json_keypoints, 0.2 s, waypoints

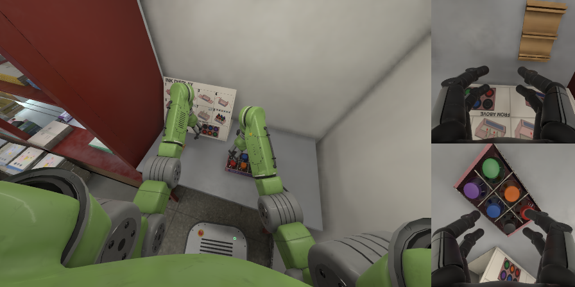R 485 -69 97, 1 1 -100, -68 74 0, 74, tips 18 -46 147, 18 44 147, -18 44 147, -18 -44 147. L 563 205 112, 0 0 -100, 13 99 0, 47, tips 19 32 147, 18 -32 147, -18 -32 147, -18 32 147. Base. Camera 104 10 719, 56 7 -82, 13 -99 0
{"right": {"points": [484.1, -69.9, 217.1, 516.5, -103.7, 97.1, 453.3, -34.7, 97.1], "thumb": [18.2, -45.6, 146.6], "index": [18.4, 44.0, 146.8], "middle": [-18.4, 43.9, 146.8], "ring": [-18.4, -44.0, 146.6]}, "left": {"points": [563.3, 204.5, 232.3, 567.5, 238.4, 112.4, 558.6, 171.6, 112.2], "thumb": [18.6, 31.6, 146.7], "index": [18.4, -31.8, 146.8], "middle": [-18.4, -32.1, 146.5], "ring": [-18.4, 32.1, 146.6]}, "base": [0.0, 0.0, 0.000]}

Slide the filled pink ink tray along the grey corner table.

{"right": {"points": [471.9, -81.9, 210.3, 530.0, -107.0, 90.5, 414.6, -56.9, 90.0], "thumb": [18.2, -64.1, 146.6], "index": [18.4, 63.1, 146.8], "middle": [-18.4, 62.9, 146.8], "ring": [-18.4, -63.1, 146.6]}, "left": {"points": [563.9, 204.3, 232.0, 568.1, 238.4, 112.2, 559.2, 171.6, 111.8], "thumb": [18.6, 31.7, 146.7], "index": [18.4, -31.9, 146.8], "middle": [-18.4, -32.2, 146.5], "ring": [-18.4, 32.5, 146.5]}, "base": [0.1, 0.0, 0.000]}
